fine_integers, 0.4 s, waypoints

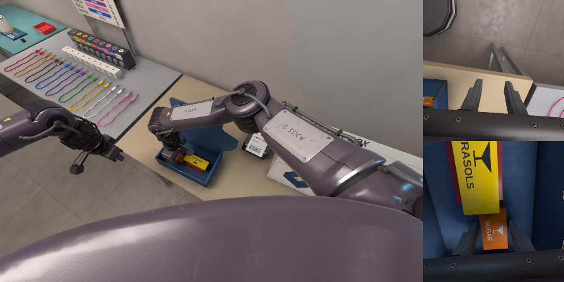R 449 108 18, 0 0 -100, -84 55 -1, 50. L 428 331 131, 15 4 -99, 49 86 11, 35. Base. Camera 122 -5 711, 49 -7 -87, -13 -99 0
44870,10787,1763,-14953,27599,-67,4997,42788,33139,13148,7812,29049,1178,3514,0,0,0

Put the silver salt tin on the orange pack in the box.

44011,10480,9167,-14510,26770,320,4997,42787,33165,13139,7809,29050,1172,3515,14,14,1
